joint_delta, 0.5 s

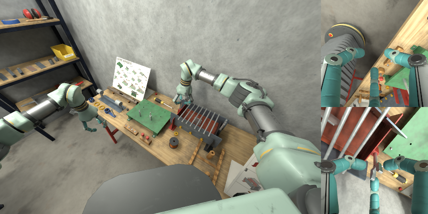R joints 79 32 -79 69 -136 109 130, 611 -239 1011, 1 1 -100, 62 78 2, 36, tips 0 -26 132, 22 13 132, -22 13 132. L joints 69 46 -72 88 -131 107 17, 529 275 984, -4 -14 -99, 98 20 -7, 44, tips 0 30 147, 26 -15 147, -26 -15 146. Torso joints 485. Base. Camera 108 -13 1522, 68 -11 -72, -16 -99 0

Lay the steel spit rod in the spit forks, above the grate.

R543504491509510540486500t500501501i500500500m500500500 L521510415644502475254501t500500500i500500500m500500500 B500500500
